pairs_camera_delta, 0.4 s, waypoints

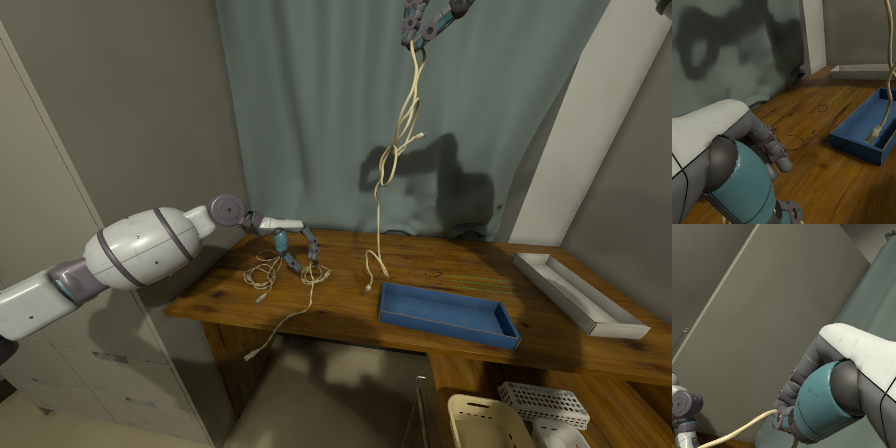R 130 -311 370, -50 62 61, -72 -69 11, 0, tips 20 49 153, 25 63 155, 6 61 153. L -93 105 662, 40 88 26, -70 47 -53, 36, tips 21 -30 153, 30 -86 155, 6 -86 155. Base. Head 14 26. Camera 633, 0 -90 -44

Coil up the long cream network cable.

R: position x=+0 y=+0 z=+0 grip=+1 thumb thumb_x=+4 thumb_y=+25 thumb_z=-10 index index_x=+3 index_y=-18 index_z=-7 middle middle_x=+1 middle_y=-5 middle_z=-3 | L: position x=+5 y=-15 z=-21 rotation rx=-6.0 ry=-2.4 rz=-6.6 grip=+1 thumb thumb_x=+0 thumb_y=+1 thumb_z=+0 index index_x=+0 index_y=+0 index_z=+0 middle middle_x=+0 middle_y=+0 middle_z=+0 | base forward=+0 left=+0 turn_left=+0.0 | head pan=-0.9 tilt=+0.6
